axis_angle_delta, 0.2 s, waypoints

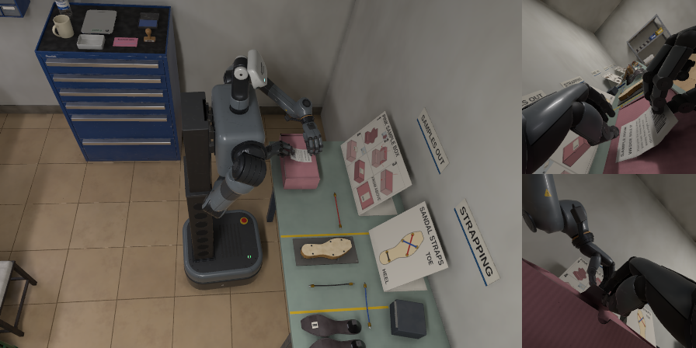R 329 102 118, 89 -10 -45, 45 -5 89, 0, tips 17 40 122, 24 53 124, 6 54 123, -14 42 56. L 424 89 132, 9 -54 -84, -13 82 -55, 18, tips 17 -30 124, 25 -64 124, 6 -64 125, -14 -64 121. Base. Camera -114 -969 1543, 16 55 -82, 98 -16 9

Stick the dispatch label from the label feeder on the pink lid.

right position: -0.1 0.0 0.0; rotation: -0.33 -0.93 0.15 0.1; thumb: 0.0 0.2 -0.1; index: 0.0 -0.3 -0.1; middle: 0.0 -0.1 -0.1; ring: 0.0 0.0 0.0
left position: -0.2 -0.5 -1.7; rotation: -0.61 -0.77 0.18 0.1; gripper: 1.8; thumb: 0.0 0.0 0.0; index: 0.0 0.0 0.0; middle: 0.0 -0.1 -0.1; ring: 0.0 0.0 0.0
base: 0.0 0.0 0.0
